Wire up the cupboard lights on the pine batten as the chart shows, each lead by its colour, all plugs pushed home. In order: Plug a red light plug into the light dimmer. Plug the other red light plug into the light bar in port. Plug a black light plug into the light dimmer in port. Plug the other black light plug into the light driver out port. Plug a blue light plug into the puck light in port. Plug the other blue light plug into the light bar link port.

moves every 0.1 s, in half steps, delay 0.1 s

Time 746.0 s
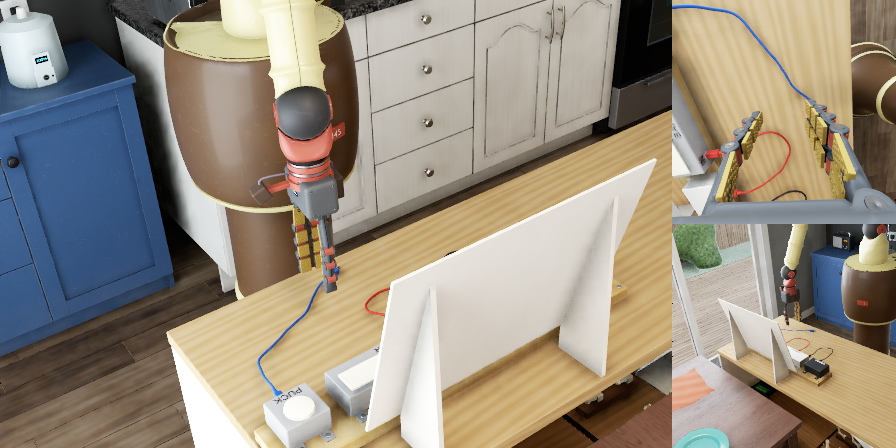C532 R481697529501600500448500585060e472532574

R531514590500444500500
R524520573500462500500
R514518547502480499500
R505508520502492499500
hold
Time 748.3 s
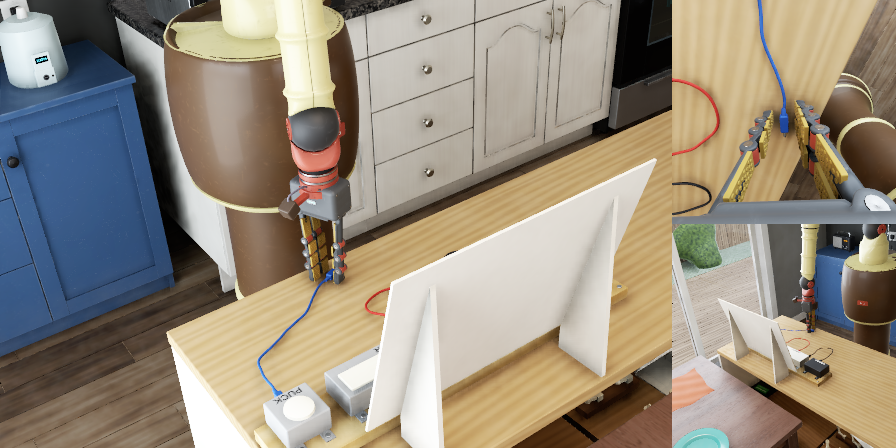C532 R481714549500600500418500558029e474542572

R499496503500500500471
R498498501
hold
hold
hold
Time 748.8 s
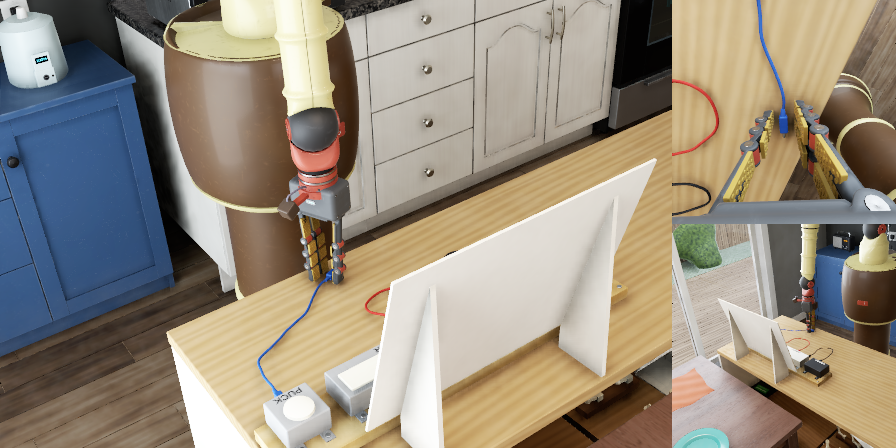C532 R481714548500600500418500558029e474542572

hold
hold
hold
hold
hold
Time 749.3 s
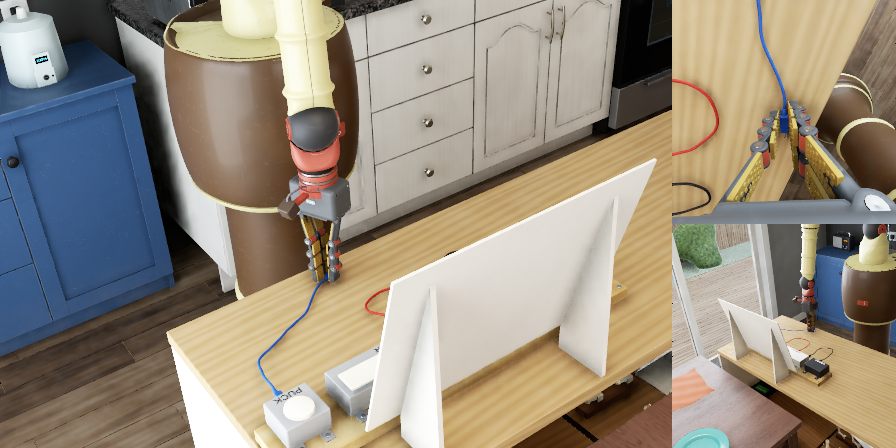C532 R481714549500600500418500558012e474542572

hold
hold
hold
hold
R501470497500506500500
R500442487500518500500
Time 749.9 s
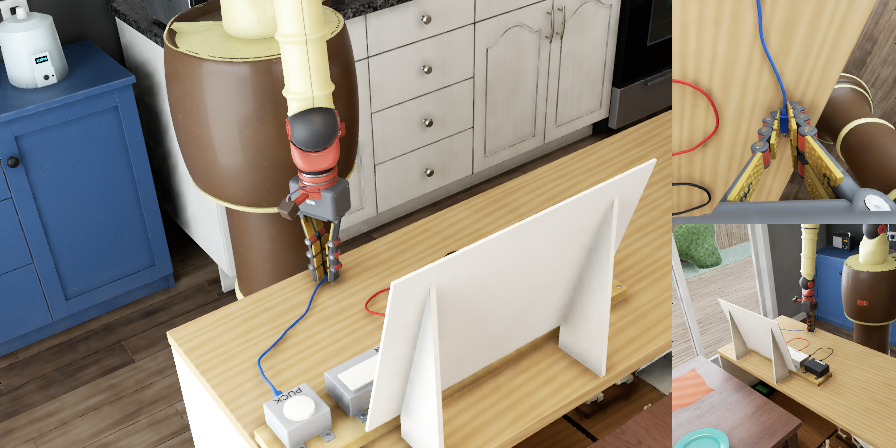C532 R481714549500600500418500558011e474541573

R497436457500540500500
R493450436500560500500
R492470424502570499500
R493488423500572500500
R494496429500572500500
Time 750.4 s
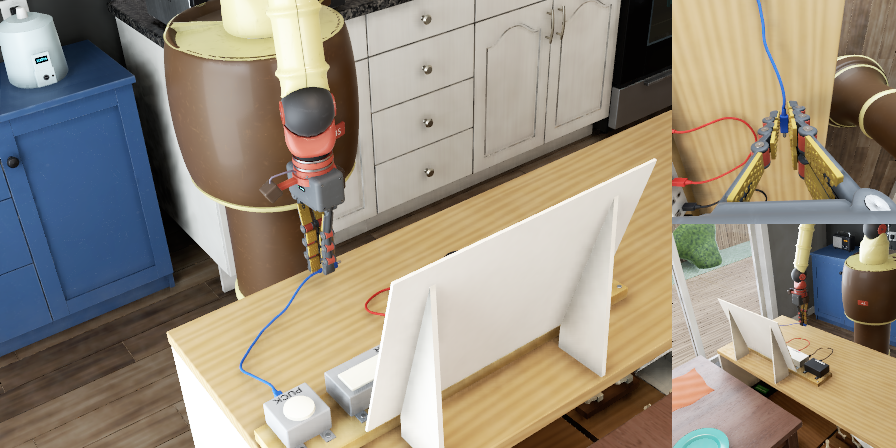C532 R480702534501600501454500589011e471536572

R495496436498572501500
R494494438497572499500
R494494438497572499500
R493496436498572501500
R494498434498572501500
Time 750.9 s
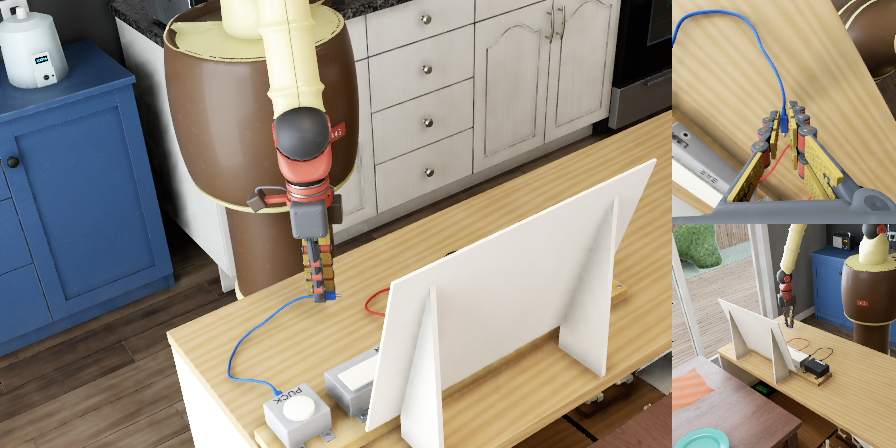C532 R479702516501600500519500598011e469541566

R495498431498572501500
R496500428497572499500
R500504422497570499500
R503510420499562498500
R508518434500542500500
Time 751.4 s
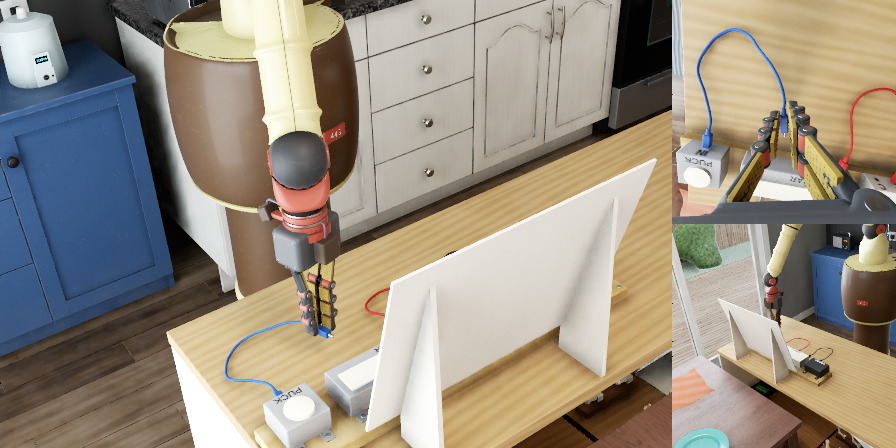C532 R478703495500600500575500567011e468551558

R511520454498522501500
R510510480
R503498496497502499500
hold
hold
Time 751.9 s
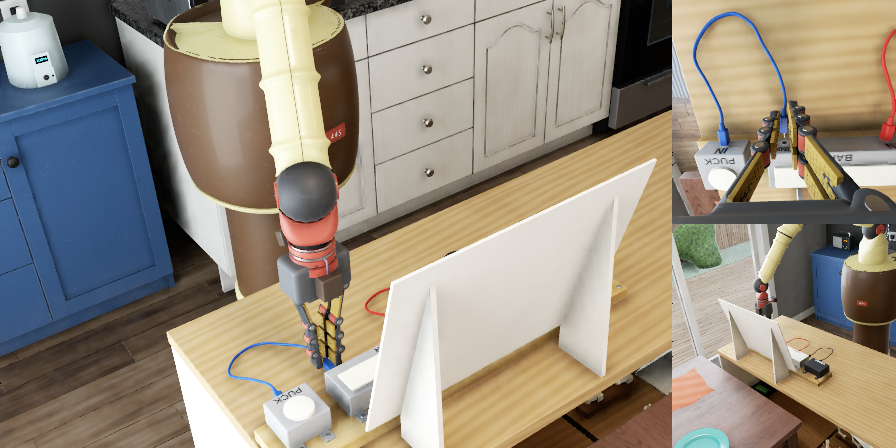C532 R480707487500600500584500554011e469557555

hold
hold
R501498502
R501498502
hold
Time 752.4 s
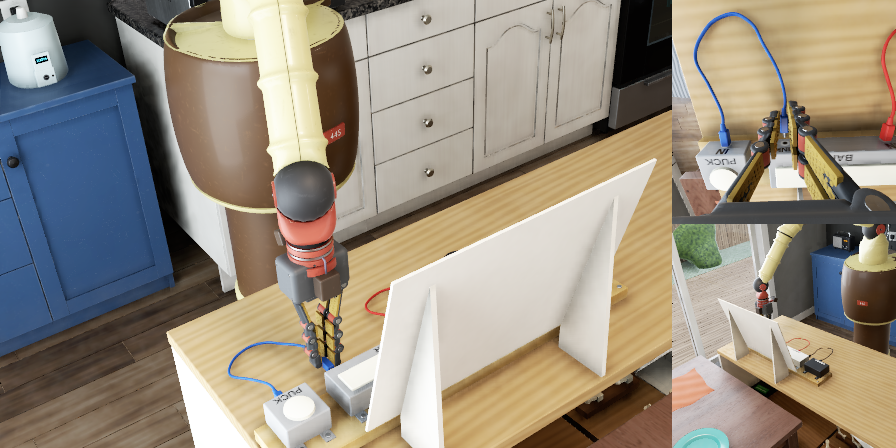C532 R480708487500600500584500554011e469558555

hold
hold
R500494500
R503494496
R505496493
R507496492
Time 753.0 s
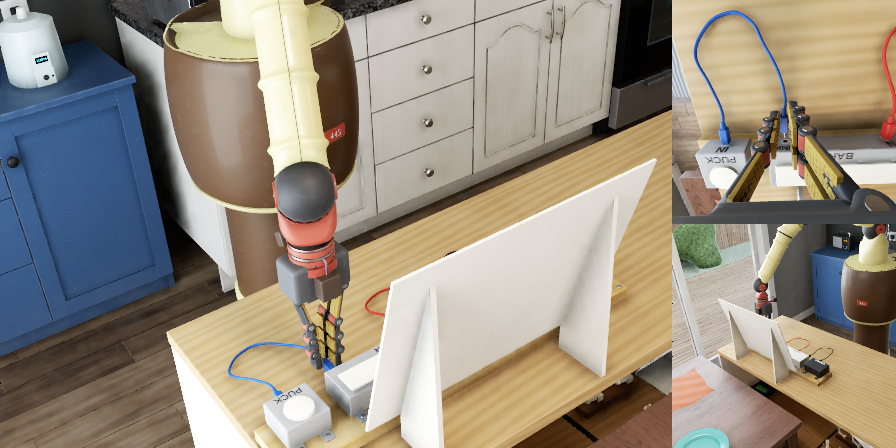C532 R481707485500600500584500554011e469558554

R506496495
R505496496
R505496493
R506496490
R508496489
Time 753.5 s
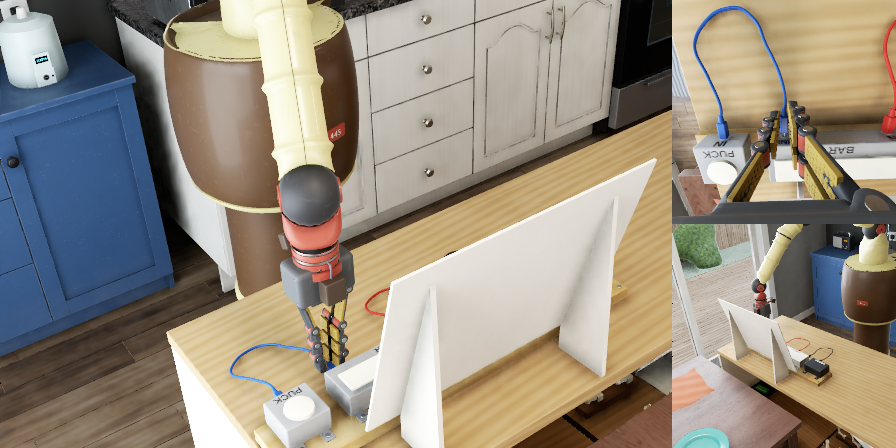C532 R482707484500600501584500555011e470560554

R511494486
R512494483
R513494480
R513494480
R501496502498500501500
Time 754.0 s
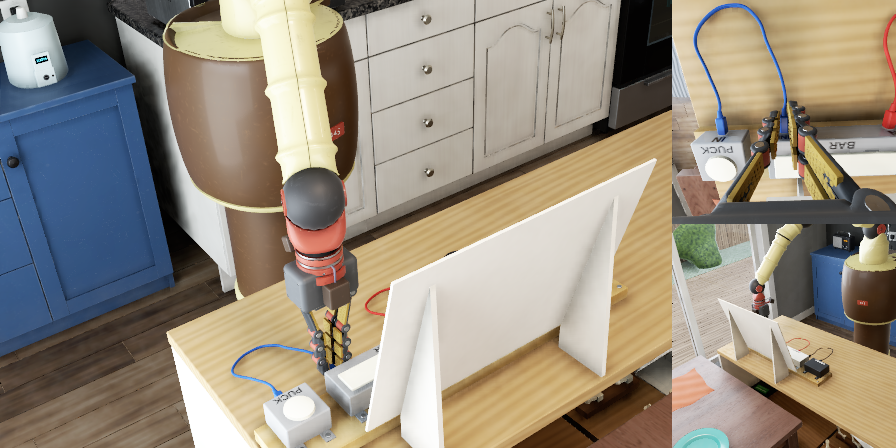C532 R483707482499600502584500554011e471562553

R499496503495500498500
R501496502496500497500
hold
hold
hold
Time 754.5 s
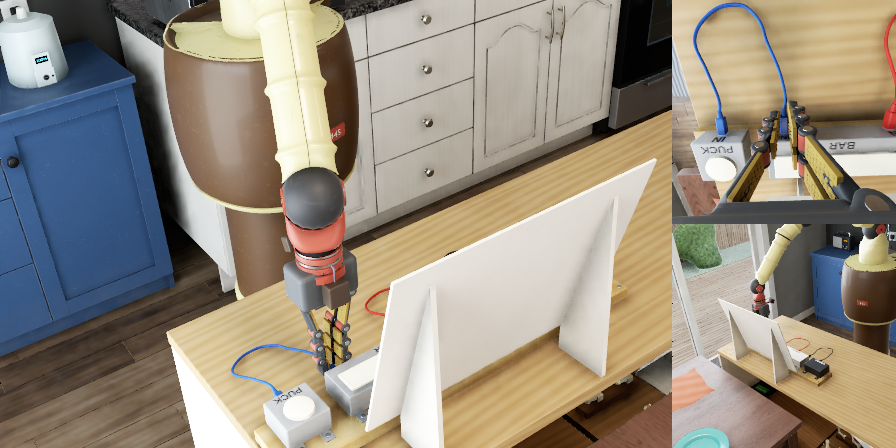C532 R483707482500600501584500555011e471561553

R499494503497500499500
hold
hold
R499494503498502501518
hold
hold
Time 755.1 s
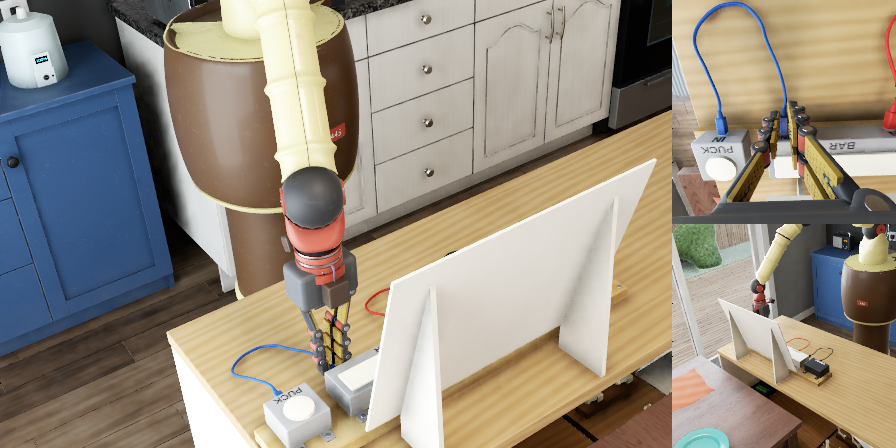C532 R483707482500600500584500554011e471560554

hold
hold
hold
R500494504
R496474511
